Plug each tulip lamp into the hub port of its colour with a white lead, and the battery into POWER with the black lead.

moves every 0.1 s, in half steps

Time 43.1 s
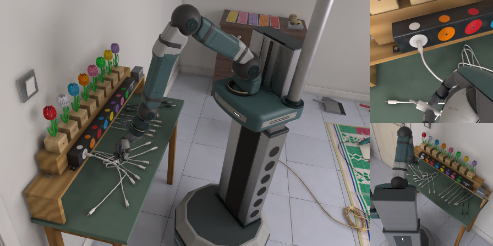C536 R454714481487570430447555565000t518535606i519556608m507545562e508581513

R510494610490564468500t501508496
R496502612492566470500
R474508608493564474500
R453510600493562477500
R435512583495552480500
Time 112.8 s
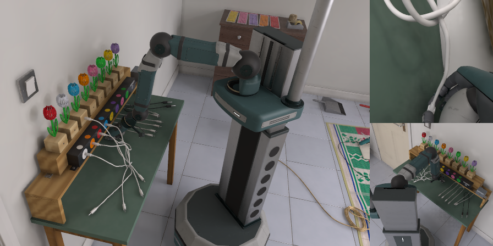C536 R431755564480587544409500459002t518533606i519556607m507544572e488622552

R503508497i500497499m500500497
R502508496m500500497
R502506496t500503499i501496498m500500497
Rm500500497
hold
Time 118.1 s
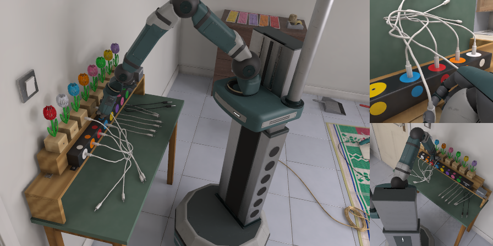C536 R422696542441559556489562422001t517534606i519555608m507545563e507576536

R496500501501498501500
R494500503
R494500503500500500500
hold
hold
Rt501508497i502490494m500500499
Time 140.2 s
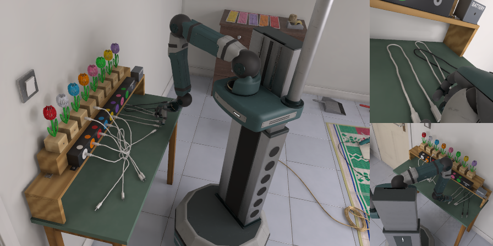C536 R484751600466593484458500591022t516521607i516572608m506544575e506615591

R504522504497508506500
hold
hold
hold
R492504494500498500500t501504500i501494500
R484510488500494500500
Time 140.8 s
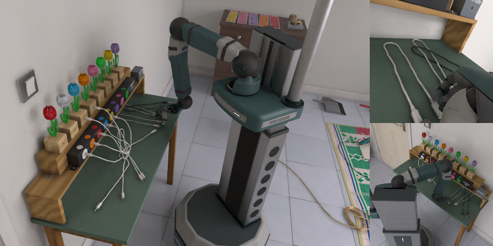C536 R484753600465592484459500591020t517522607i517571608m506544575e506619592

R482514486500494500500i501494500
R488518490500496500500t500503500i500494500
R495520494i500494500
R497520497t500502500i501494500
R499512499t501503499i501494499
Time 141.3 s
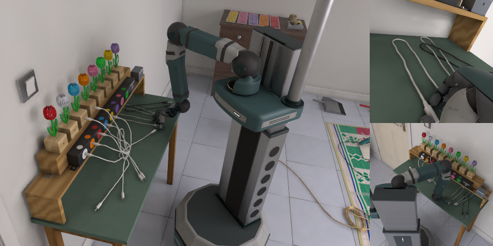C536 R481758598465592483456500590010t517527607i518562608m506543574e504624590

Rt501504499i501494499
Rt500504500i500494500
R500506497t500504500
Rt500500499i500499499
Rt500502498i501497497m500500498
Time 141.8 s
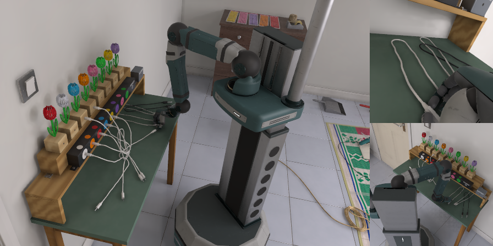C536 R481758598465592484456499590004t518531606i518556609m506543574e504624590

Rm501500497
R499506496499498499500t500503499i501497498m501500497
R497506494503488489500i500497499m501500497
R496504496509476481500t500502500m500500497
R493504495517460471500m500500497
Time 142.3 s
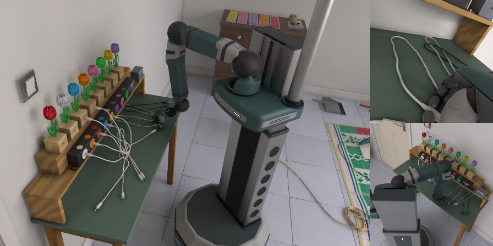C536 R482758598473595485448499586001t518533605i519555607m507543570e504622590

R493502495527444464500m500500497
R495502494533436465500m500500497
R495500494536434468500
R496500496541432474500m500501498
R496502496543434479500
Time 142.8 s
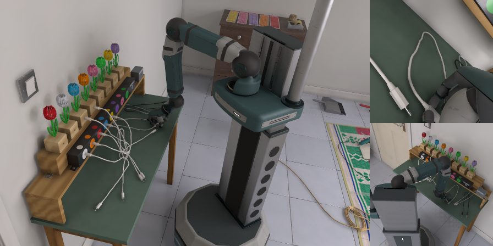C536 R481758598504599511410499543001t518534606i519555607m507544566e502618587

R497502494547436484500
R500502494550440490500
R503502494553446495500
R502502493552452498500
R502502496544464501500
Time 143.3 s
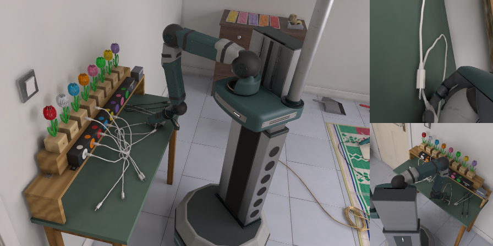C536 R481757599496585552400499495001t518534606i519556607m507544565e499625583

R503504497532476503500
R501504499518486502500
hold
R500502500503498500500
hold
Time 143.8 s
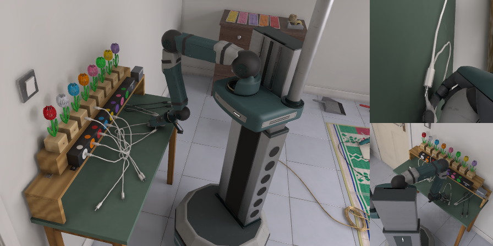C536 R480757599486573567402500480002t518534606i519556608m507544565e498630582

R500502500500500500500
hold
Rt500502499i501495498
R496490498501498499500t500505498i501492497
R487476495502494496500t500506497i502491495m500500499
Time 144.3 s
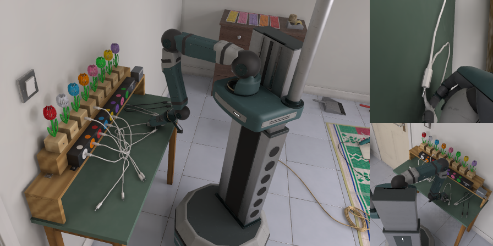C536 R480755599486573567402501478001t518534606i519555608m507544565e498629582

R467460487503484486500i502491496m500500498
R443448476507474478500t500504498i501494497m500501498
R428442465508464471500t500503498
R424438455510458464500i500495497
R430434444510452458500
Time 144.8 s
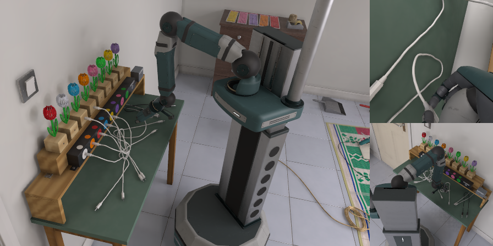C536 R463740590484571568417528451001t518534607i519555608m507545563e497607571

R442432436512448457500t500504498i501494497
R452432433512446457500t500505497i502493496
R456434434510446458500t500506497i502492496
R457436444508450461500t500507496i501491495
R458438457506456465500t500508496i501490494
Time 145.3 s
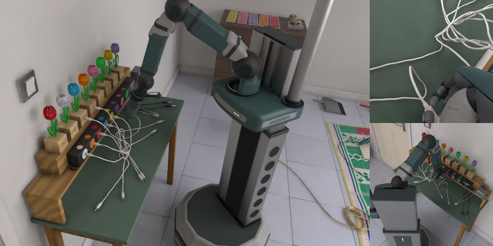C536 R450722574478572566466558426001t518534606i519555608m507545563e501586555

R464454476504468475500
R475472490502482487500
R487488498500494494500
Rt501505497i501493496
R500500500t501502498i500495497
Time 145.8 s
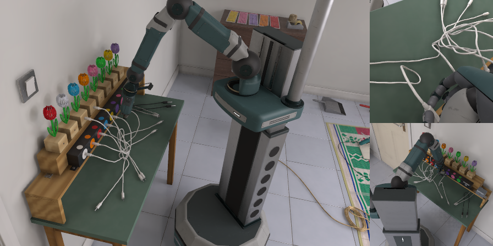C536 R446717571477573565481562424001t518534606i520555609m507545563e503583552

hold
hold
hold
hold
hold
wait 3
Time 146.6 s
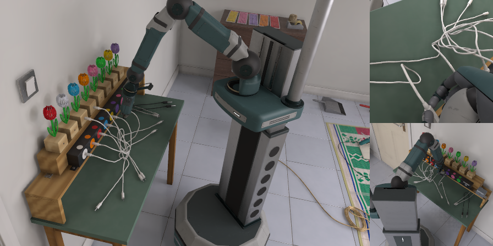C536 R446717572477573565480562424001t519534606i519555609m507545563e503583552

R496504498
R493506498
R489506499
R490504501
R494502500500498500500
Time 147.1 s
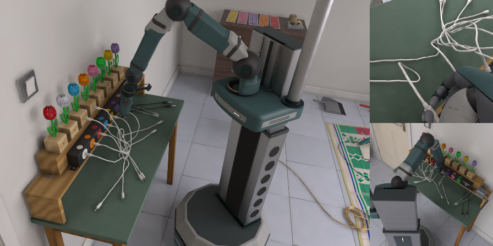C536 R444718571477573564481561424001t519534606i519555609m507545563e502585552

hold
hold
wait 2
R500498503
R496498504
R491498502499500499500
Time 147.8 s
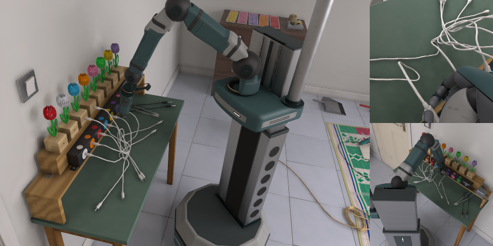C536 R443718572476573564481562424001t519534606i519555609m507545563e502585552

R490496501498500491500
R494494500497500481500
R496494501495500480500
R496494501497502481500t499503498i501494496
Rt499504498i501493496
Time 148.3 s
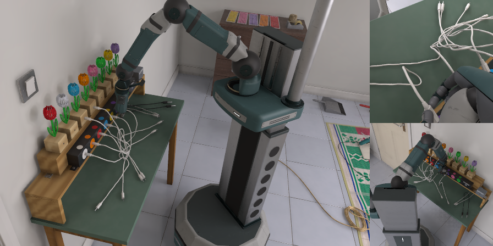C536 R442716572488577562490562422001t519534606i519555608m507545563e500587552

R499498501500500497500t499505497i502492495
R499500501t499506497i502491495
Rt499507496i502491494
Rt499506497i501492495
Rt500507496i501491494
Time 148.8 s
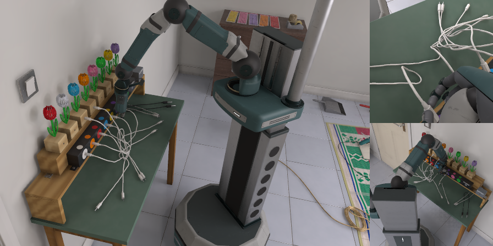C536 R442716572488577562490562422001t519534607i521554608m507545563e500587552

Rt500513493i501486490m500499501
R500502497t502522486i503479483
R497502497t503527481i504475478
R492500500t503527480
R489498502t503529479i506474477m500501499
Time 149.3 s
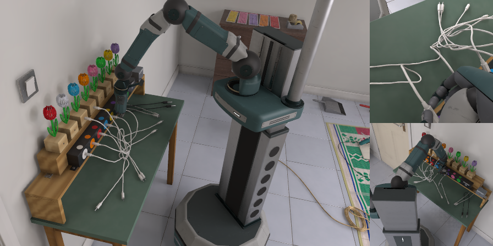C536 R442717572488577562490562422000t520534607i519554608m507544564e500588552

R484496503
R484496503
R489498502
hold
hold
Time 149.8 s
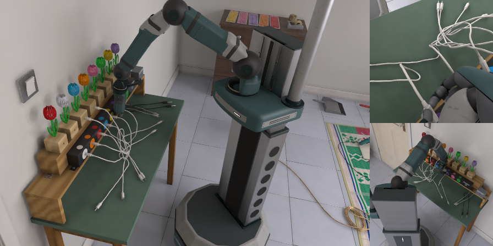C536 R441717572488577562491562422000t520535607i519555609m507545563e499589552

hold
hold
hold
R489496502
R484494503
R480494505
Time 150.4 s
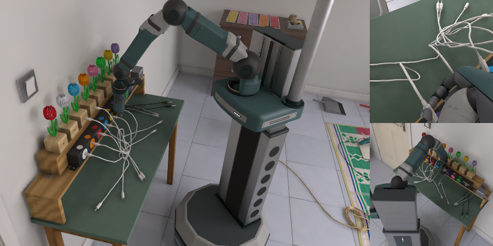C536 R440717572489577562491562422000t522535607i519555609m507545563e499589552

R477494507
hold
R481494506
R483494508
hold
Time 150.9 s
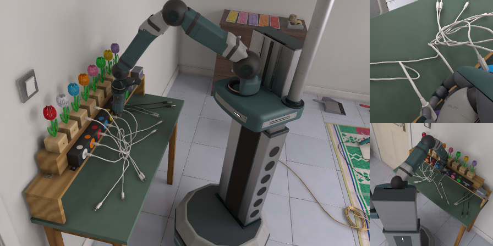C536 R439717572489577562491562422000t524536607i519555609m507545563e499590552

hold
hold
R491494505
R494492505
R485494508
R474494510
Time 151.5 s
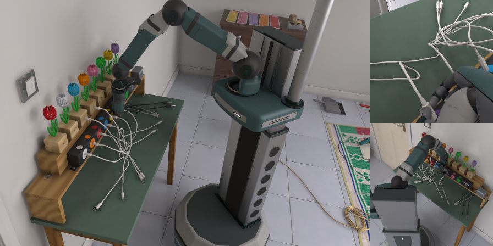C536 R439717572489577562491562422000t523536607i519555609m507545563e499589552

R470494508
hold
hold
R488496505
R497496503
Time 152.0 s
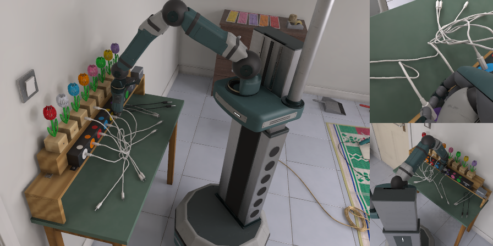C536 R438716573488577562491562422000t523536607i519555609m507545563e499590552

R501496501
R504496502
hold
R503496500
hold
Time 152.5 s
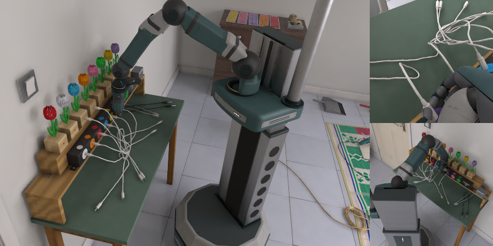C536 R439716573488577562490562422000t521537607i519556610m507545563e499589552

hold
hold
hold
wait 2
Rt500517488i504481486
Rt500503498i501496498
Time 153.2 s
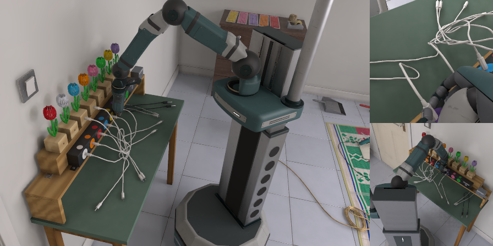C536 R439716573488577562490562422000t521536607i519556610m507545563e499589552

Rt500498500i500502500
Rt500496500i499504500
Rt500493500i499509499m500499502
Rt497482500i498520497m500499505
Rt495480507i497527507m500500506
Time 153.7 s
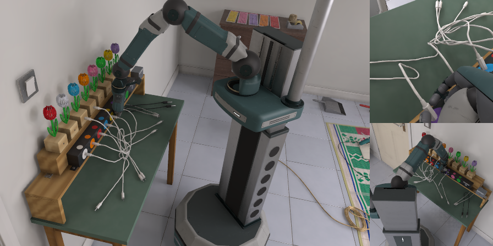C536 R439716573488577562490562422013t521528607i518566609m507544565e499589552

Rt494478513i497524512m500500506
Rt496486511i498520511m500500506
Rt496493506i499512505m500499505
Rt499498502
Ri500503501
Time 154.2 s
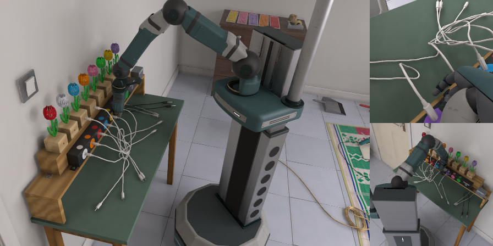C536 R439716573488577562490562422047t514506620i515594623m507544574e499589552

Ri500499500
Rt501500500i500498500
R503496497t499500500i499497499
R510486496500502500500t500500499i499497499
R527478489i499497499
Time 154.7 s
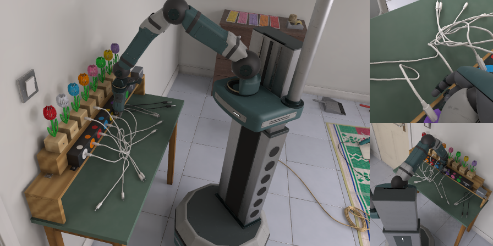C536 R440715572488577562490562422045t514506621i515590622m507544574e500587552

R552472474498506504500t501500500i500498499
R575474464498508507500
R590482456500510508500
R595494446498512510500
R592500438497512511500t499500500
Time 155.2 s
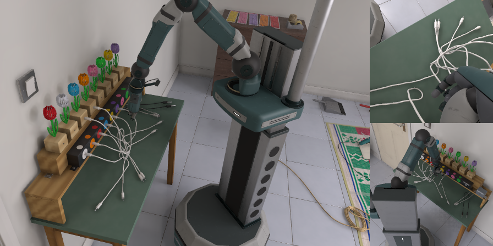C536 R460709562487577562480559422044t515506621i515588621m507544574e510573547

R583504427495510513500t500499500
R568506414492508515500
R550506400489508515500
R532508393485508516500
R517512388484508518500
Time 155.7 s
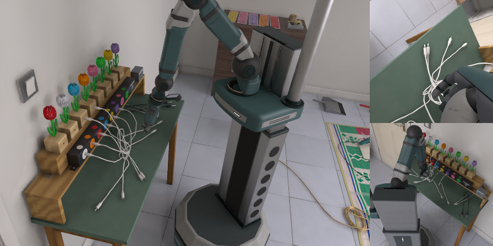C536 R476711542482580558467550420045t515506621i515588621m507544574e515568535

R507518386481508517500
R502532393477508516500
R500556405475512514500
R498580426477514513500
R496598455481516509500
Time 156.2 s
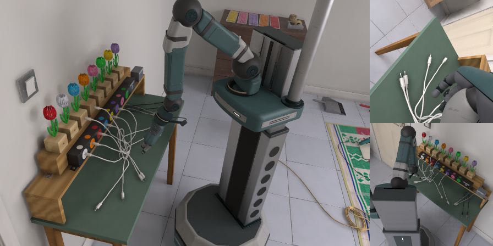C536 R478723514474587542451526417045t515506621i515588621m507544574e507580518

R497608476483516508500
R499604487484516506500
R500588492487514506500
R500562497490510504500
R501540499494506503500
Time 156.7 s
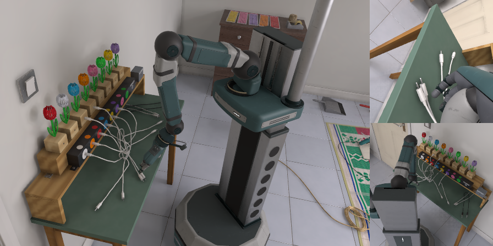C536 R477747510475590534439513422045t515506621i515588621m507544574e495607513

R500528500
R500524500
R503518500
R504512502
R508508506i501499500
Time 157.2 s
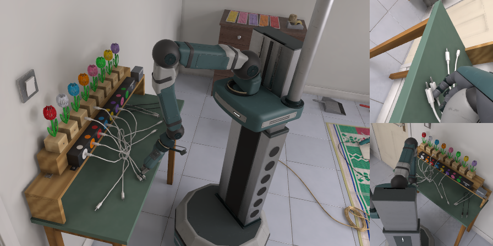C536 R478753510474591534438511422045t515506621i514589621m507544574e493613512

R515504511501502499500
R521504514
R519504515501502499500
R518504514i502497501
R514502512i502496501
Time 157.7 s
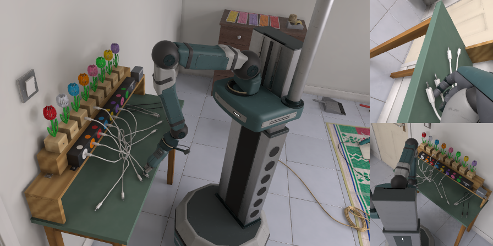C536 R482753512474591534437511423046t515506621i514589621m507544574e493615513

R507490507
R499482501i500499500
R497488500i499501500
hold
hold
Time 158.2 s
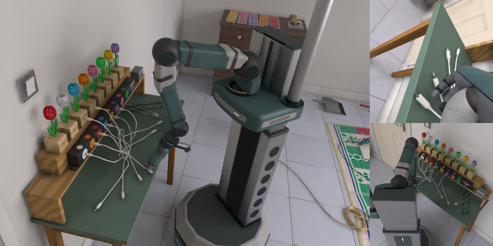C536 R482751513475591534437512423045t515506621i515587622m507544574e493612514

hold
R494500497500500503500t500502498i500498496
R489502494498500507500t500509491i501489486
R482504489495500513500t501512486i501489487
R477504486494498517500t501511488i501491491
R479504489497498514500t501509494
